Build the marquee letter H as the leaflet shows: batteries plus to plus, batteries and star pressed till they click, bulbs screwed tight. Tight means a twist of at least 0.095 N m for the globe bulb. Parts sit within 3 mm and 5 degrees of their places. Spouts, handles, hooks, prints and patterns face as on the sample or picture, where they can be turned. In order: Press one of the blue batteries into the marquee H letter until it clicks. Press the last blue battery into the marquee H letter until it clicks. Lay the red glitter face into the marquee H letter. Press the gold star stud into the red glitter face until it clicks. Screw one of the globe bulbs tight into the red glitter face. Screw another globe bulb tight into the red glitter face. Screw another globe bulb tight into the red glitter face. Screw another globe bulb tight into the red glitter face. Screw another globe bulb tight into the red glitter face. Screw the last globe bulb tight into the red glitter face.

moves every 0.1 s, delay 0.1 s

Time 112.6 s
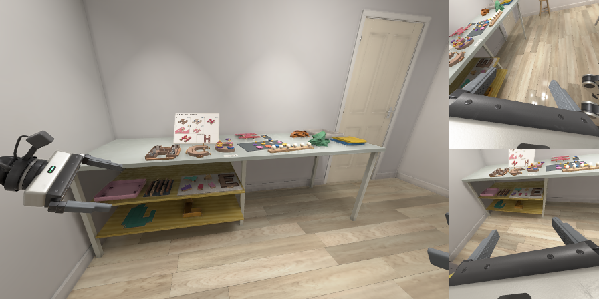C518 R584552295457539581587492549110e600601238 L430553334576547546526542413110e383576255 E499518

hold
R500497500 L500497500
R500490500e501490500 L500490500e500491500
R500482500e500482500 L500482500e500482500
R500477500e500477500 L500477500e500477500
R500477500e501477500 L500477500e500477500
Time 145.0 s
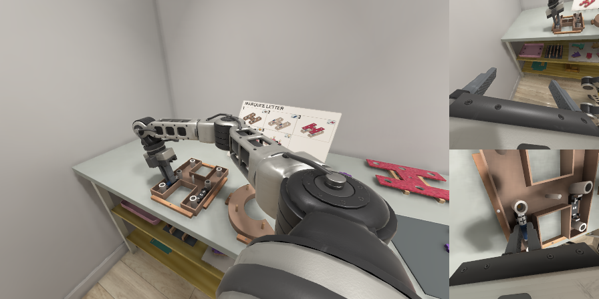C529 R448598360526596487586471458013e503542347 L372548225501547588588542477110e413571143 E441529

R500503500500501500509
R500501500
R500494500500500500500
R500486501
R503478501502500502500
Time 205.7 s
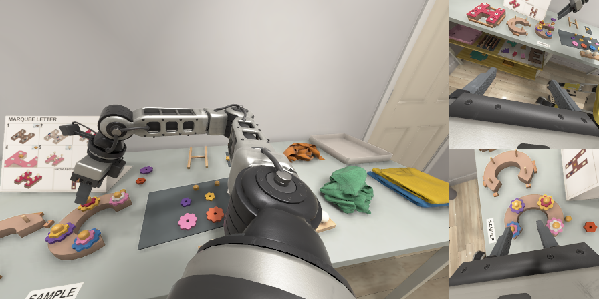C527 R414570324445583491487502599051e511535355 L402550171480556581597500524110e457575114 E426527

R534500538495510493500
R538501541495511492500
R539501541495512492500
R539502541495512491500
R539503541495512491500
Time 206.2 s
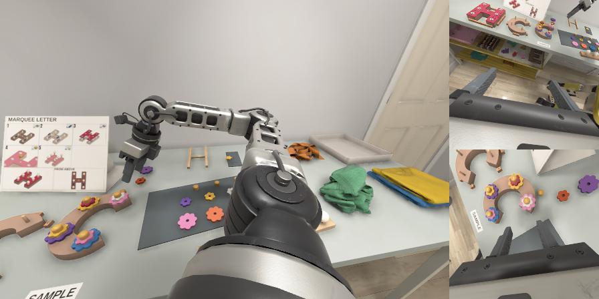C527 R433570345456589493509512599051e528537354 L402550171480556581597500524110e457575114 E426527

R538505541496512492500
R538506541496512492500
R538507541496512492500
R538508541497512492500e513504494
R538509540498513492500e511504495
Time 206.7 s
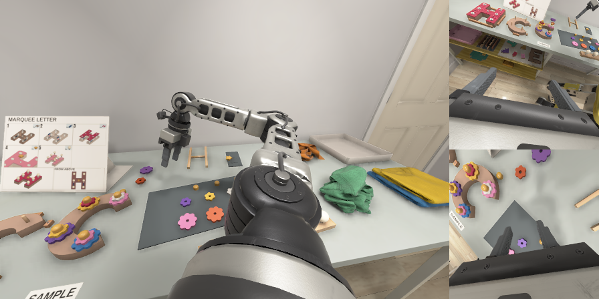C527 R452573365467594494530516594051e537539351 L402550171480556581597500524110e457575114 E426527

R538510540498513492500e508504496
R538511541498512492500
R537513540498512492500
R537514540499513492500
R537514540499513492500
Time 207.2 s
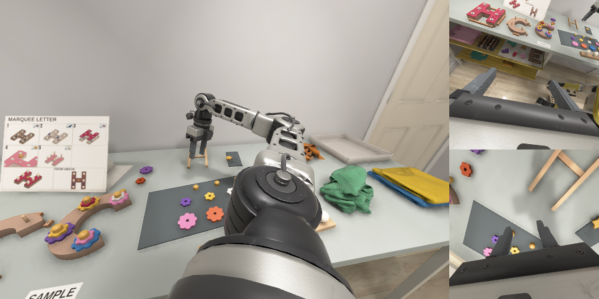C527 R472579387479598496553514584051e542540349 L402550171480556581597500524110e457575114 E426527

R537515539500512492500
R537517539500512492500
R536517539500513493500
R534517537501512493500
R529514532501510494500
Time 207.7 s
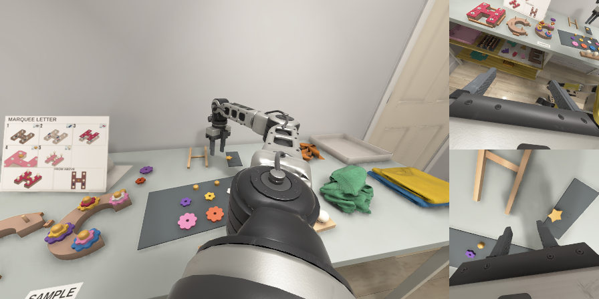C527 R494589410494600498574506567051e537539351 L402550171480556581597500524110e457575114 E426527

R523512526501508495500
R517509519501506497500
R512506513501504498500
R508503509501503498500
R504502506
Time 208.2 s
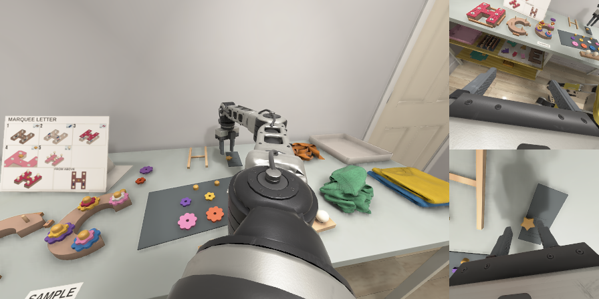C527 R502593419499600500581501559051e531538353 L402550171480556581597500524110e457575114 E426527

R502502503
hold
hold
hold
hold
R502506496500501500500
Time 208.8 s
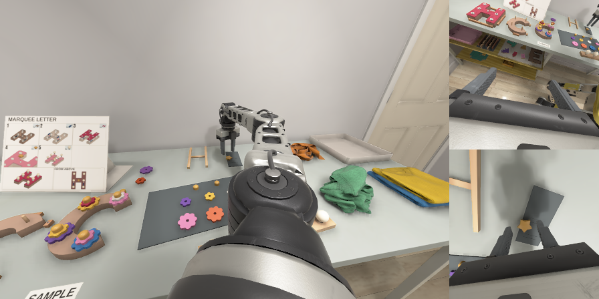C527 R503593420500600500581500559051e530538353 L402550171480556581597500524110e457575114 E426527

R503513493500502500500
R503515495
R501513498
R500509499
R500506500
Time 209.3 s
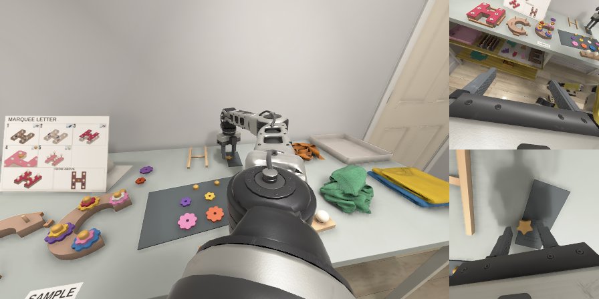C527 R504600418500600500582500557051e533539352 L402550171480556581597500524110e457575114 E426527

R500503500
R499502500
hold
hold
hold
R500500500500500500460
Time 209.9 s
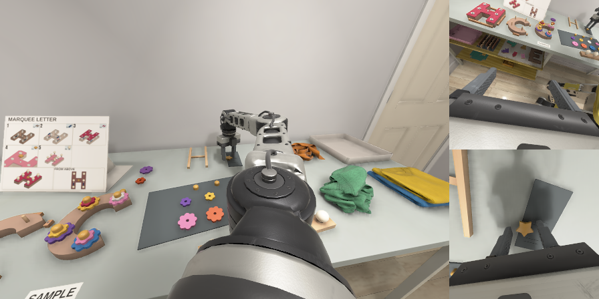C527 R504601418500600500582500557051e533539352 L402550171480556581597500524110e457575114 E426527

R500500500500500500460
R500500500500500500460
R500500500500500500490
R500496500500500500490
R500489500500500500490
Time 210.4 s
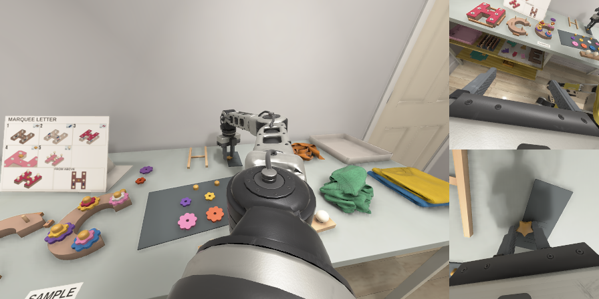C527 R504600418500600500582500557033e533539352 L402550171480556581597500524110e457575114 E426527

R500480499
R498473498
R491471492
R481474483500499499500e505502498 Le500499500
R472479474e506503498
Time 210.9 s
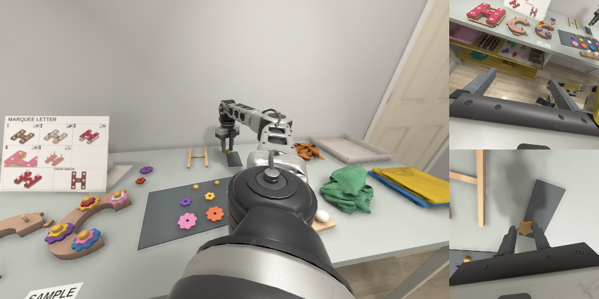C527 R500587414500600500582500558033e535538351 L402550171480556581597500524110e457575114 E426527

R465483469499499500500e504502499
R462486466499499500500
R461487465499498500500
R461488465
R461489465
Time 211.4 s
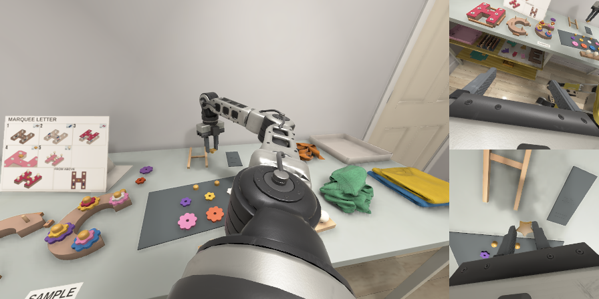C527 R480579397501600500580499560033e535538352 L402550171480556581597500524110e457575114 E426527

R461491465500499501500
R461492465500498501500
R460494465499498500500
R460496464499498500500
R460498464
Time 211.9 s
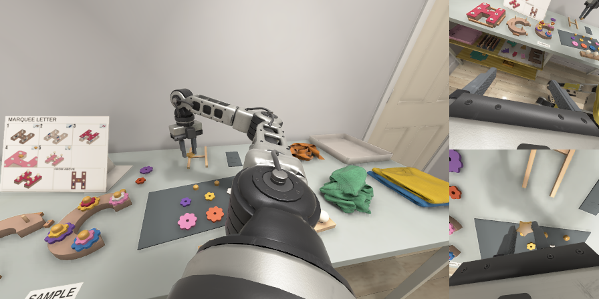C527 R461576380500600500579500562033e528537354 L402550171480556581597500524110e457575114 E426527

R460498465500499500500
R460500465500498500500e470495502
R460501464e467494501
R462502466500499501500e467495500
R465503469500499500500e469495498
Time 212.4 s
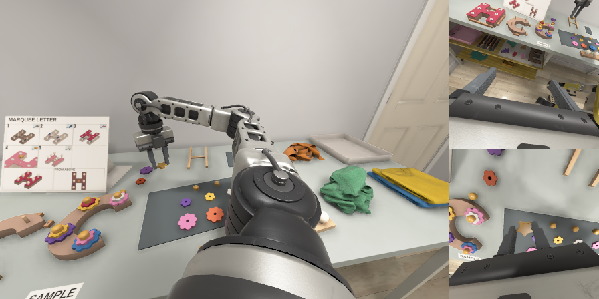C527 R440576360500600500577500564033e512535355 L402550171480556581597500524110e457575114 E426527

R473502476e476498498
R484501486e485499498
R494501494
hold
R500499500500499501500
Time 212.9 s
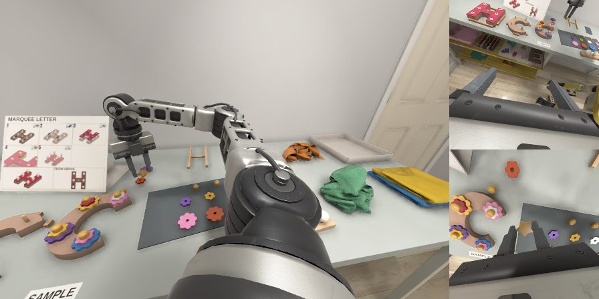C527 R430576351501600500577500564033e501534354 L402550171480556581597500524110e457575113 E426527

hold
hold
B500500503
B500500512
B501500526
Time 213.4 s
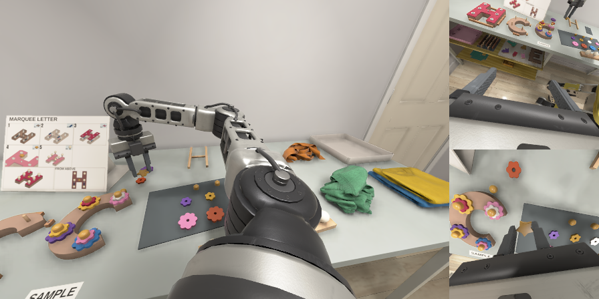C527 R430576352500600500576500565033e502534354 L402550171480556581597500524110e457575113 E426527

R499500499 L500500499 B501500539
B501500551
R499500499 L501500499 B501500561
B502500569
R499500500 B502500573
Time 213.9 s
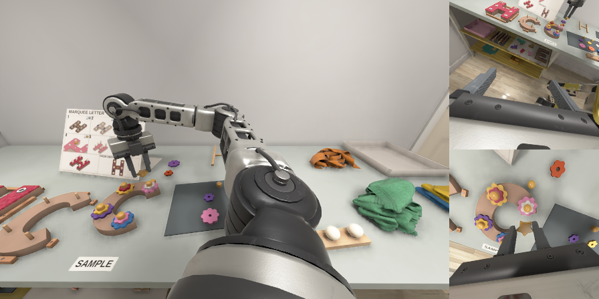C527 R430576351500600500576500565033e501534354 L402550171480556581597500524110e458575114 E426527

B502500576
B501500576
B501500574
B501500569
L500500500 B502500562
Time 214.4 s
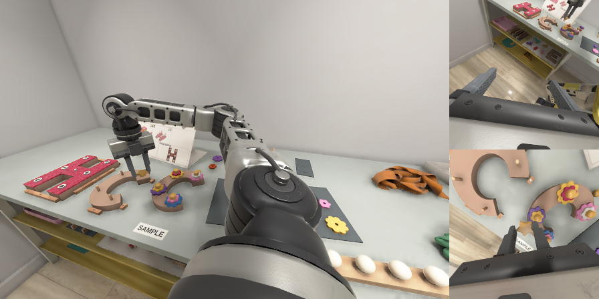C527 R430576351500600500576500565033e501534355 L402550171480556581597500524110e458575114 E426527

B502500552
B501500541
L500500501 B500500528
R501500501 L500500501 B500500514
R502500501 L499500501 B503500502
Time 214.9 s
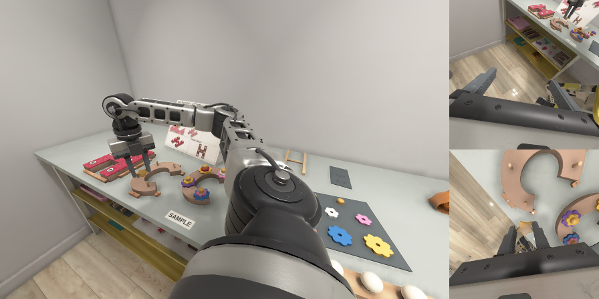C527 R430576351500600500576500565033e502534355 L402550171480556581597500524110e457575114 E426527

B512500495
B523500490
B535500486
B544500482
B553499479
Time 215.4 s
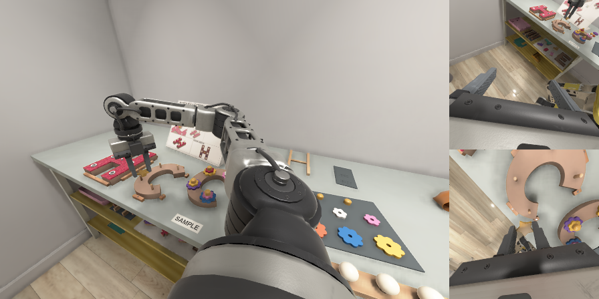C527 R430576352500600500576500565033e501534355 L402550171480556581597500524110e457575114 E426527

L499500501 B559499476
R500501501 B564498474
B567498472
B567498472
B565499473
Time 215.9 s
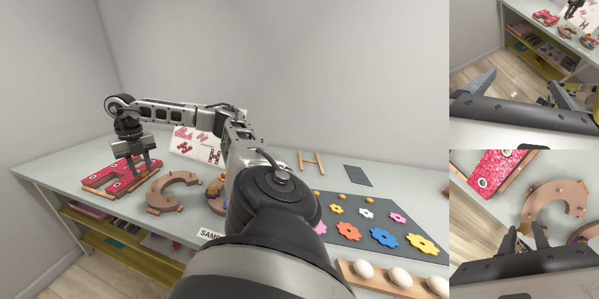C527 R430576352500600500576500565033e502534355 L402550171480556581597500524110e457575113 E426527

L501500500 B561499475
B556499477
B549499480
B539499483
R500499499 L501500499 B529499488
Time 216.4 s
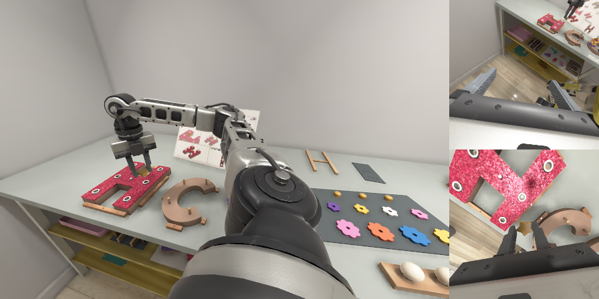C527 R431576352500600500576500565033e502534354 L402550172480556581597500524110e458575113 E426527

B517500493
B507500497
R501499500500500500500
hold
hold
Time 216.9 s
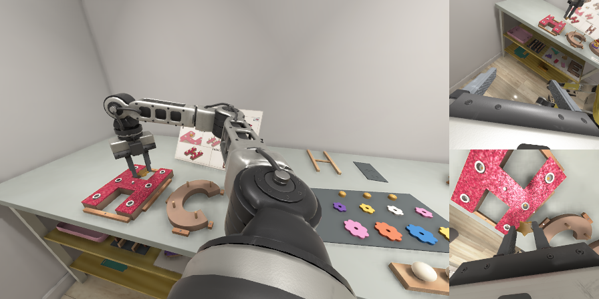C527 R430576352500600500576500565033e501534355 L402550171480556581597500524110e457575114 E426527

hold
E503500
E521503
E551507
E583512
E600514
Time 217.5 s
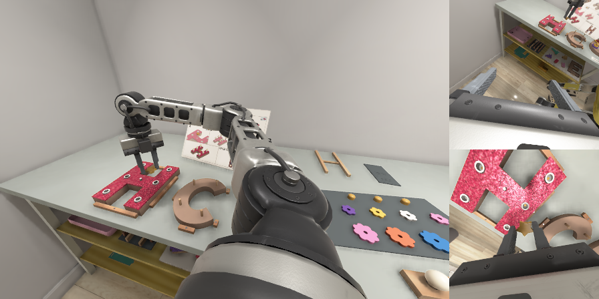C528 R440576356500600500581500559033e511534354 L398550179486556582599500517110e449575117 E430528

E597514
E571510
hold
hold
hold
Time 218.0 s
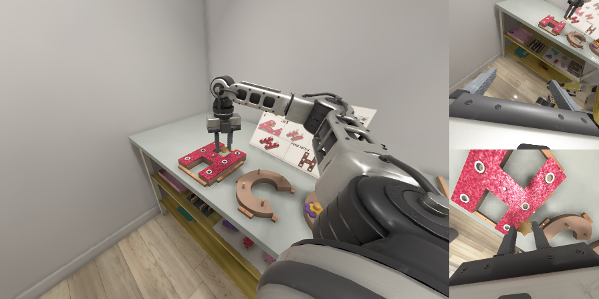C532 R501574370500600500598500519033e564532337 L388548227522556580596500473110e407573149 E455531

hold
hold
hold
R499501502
R492506513
R484511526
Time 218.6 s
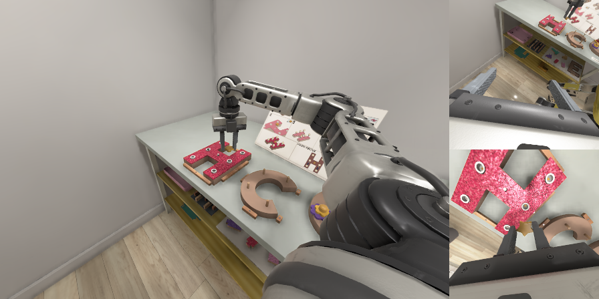C532 R501575372500600500598500518033e564532337 L388548228523556580596500472110e406573150 E456532

R480516531
R481518529
R485517524
R489514519
R492510513
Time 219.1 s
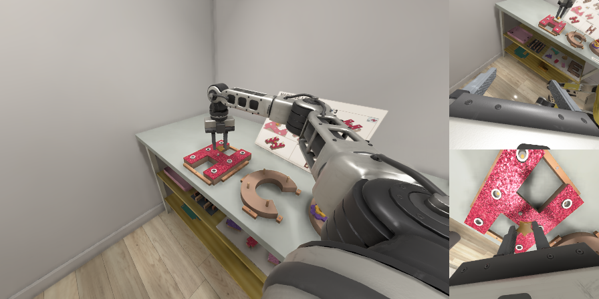C532 R493584385500600500598500517033e549534341 L388548228523556580596500472110e406573150 E456532

R495507508
R497505505
R498503504
hold
R499501501
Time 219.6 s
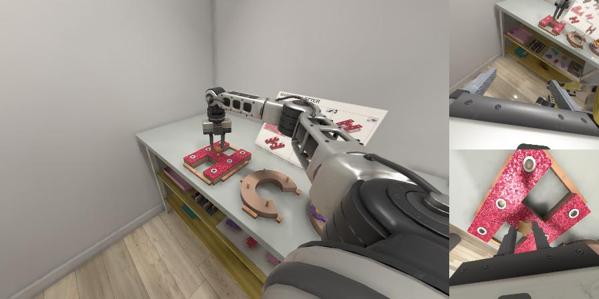C532 R491586388500600500598500518033e546535341 L388548228523556580596500472110e406573150 E456532

hold
hold
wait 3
R501503499500501500500
R501506498500502500500
R501505498
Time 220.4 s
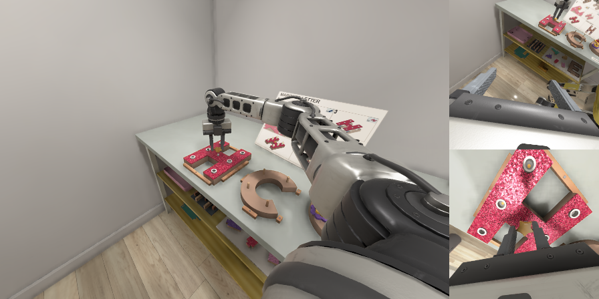C532 R491587388500600500599500517033e546535341 L388548228523556580596500472110e406573150 E456532

R501503499
R501503500
R500504500
R500505500
R500505500
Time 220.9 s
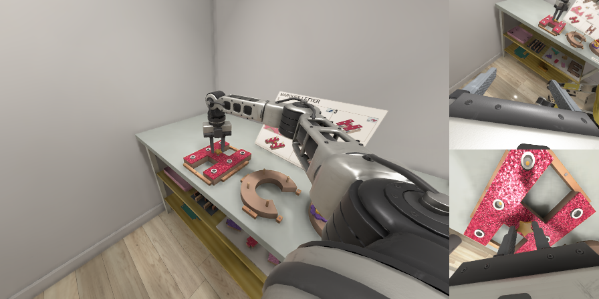C532 R491589388500600500599500516033e547536341 L388548228523556580596500472110e406573150 E456532

R500504500
hold
hold
hold
R500502500
R500505500
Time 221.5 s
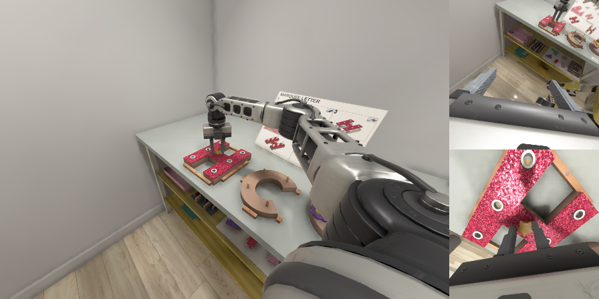C532 R491591388500600500599500516033e547537341 L388548228523556580596500472110e406573150 E456532

R500508500
R500511500
R500515500
R500518500
R500519500
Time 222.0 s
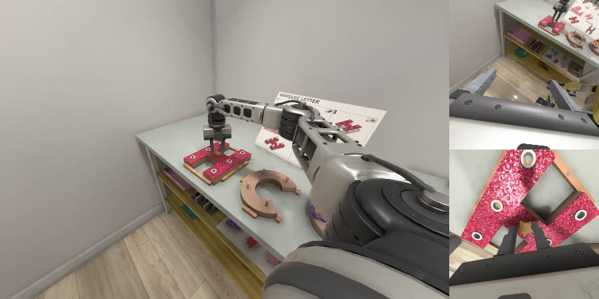C531 R491592389500600501599500516033e546537342 L388549228523555580596500472110e406574151 E456532

R500521500
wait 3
R500517500
R500513500
R500506500
R500500500
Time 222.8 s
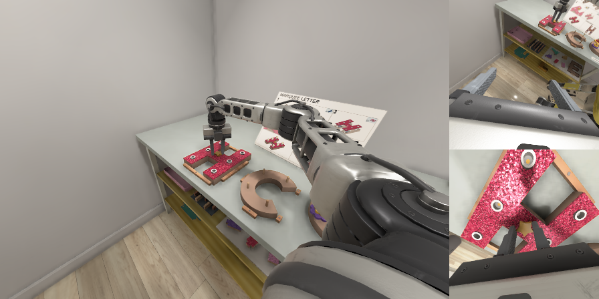C532 R491591388500600500599500516033e546537342 L388548228523556580596500472110e406573151 E456532

R500497500
R500496500
hold
hold
hold
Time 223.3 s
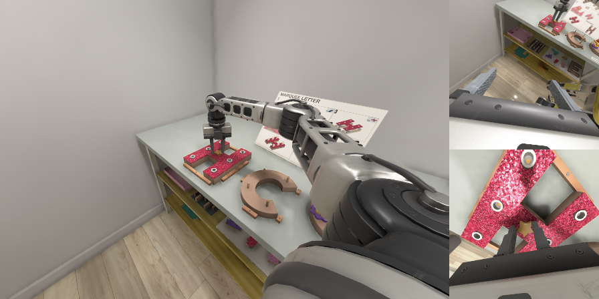C532 R491591388500600500599500516033e547537341 L388548228523556580596500472110e406573150 E456532

hold
hold
R500501499
R500503499500500500512
R500503500
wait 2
R500499500
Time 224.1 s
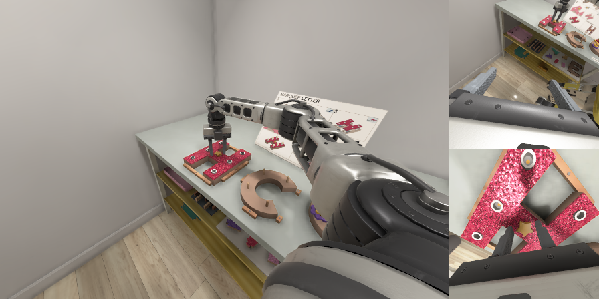C532 R491591388500600500599500516045e547537341 L388548228523556580596500472110e406573150 E456532

R500494500
R501487500
R504479498501500500500
R510474495503501500500
R521473490506501501500
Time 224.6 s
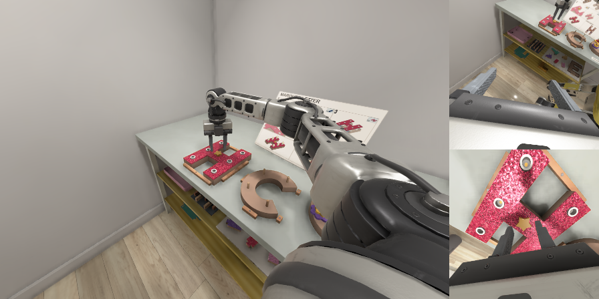C532 R493583387500600502599500515045e550534341 L388548228523556580596500472110e406573150 E456532

R532477485508501501504
R539480481510501501500
R541483480511501501500
R542486480511501502500
R542489480511501502500
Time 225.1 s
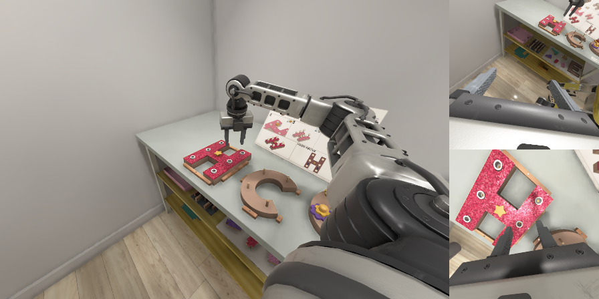C532 R513573377497598521599500514049e576534331 L388548228523556580596500472110e406573150 E456532

R542493479511502501500
R542497479511502501500
R539500481510501501500
R533501484508501501500e530511463
R521501490505500501500e517510475
